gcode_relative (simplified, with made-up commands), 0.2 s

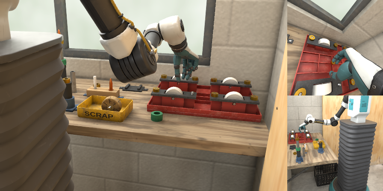R 512 -451 110, -1 0 -100, 84 -54 -1, 32, tips 15 23 124, 23 70 126, 6 70 125, -10 40 66, -21 40 59. Base. Camera -547 -434 406, 93 12 -34, 13 -99 1

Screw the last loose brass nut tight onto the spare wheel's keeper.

G91 G1 X10.4 Y-18.2 Z-0.2 A-0.1 B0.0 C16.9 S32.0
